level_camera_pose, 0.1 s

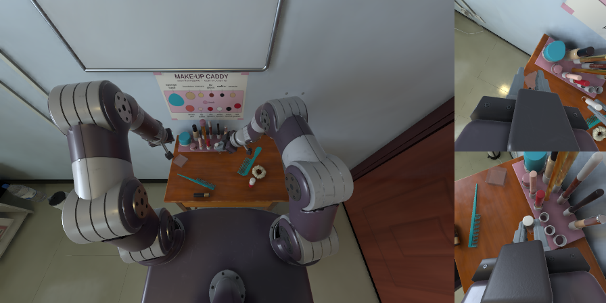R -39 691 471, -62 76 22, 23 -9 97, 18. L -284 622 453, -15 89 44, 94 -1 35, 26. Base. Head 0 57. Camera 1548, 0 84 54, 100 0 0
R490673368438576522523491597018 L429656363485589544594499535026 B500500500 E500500

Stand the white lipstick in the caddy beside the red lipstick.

R487672377425564515519499598000 E501500
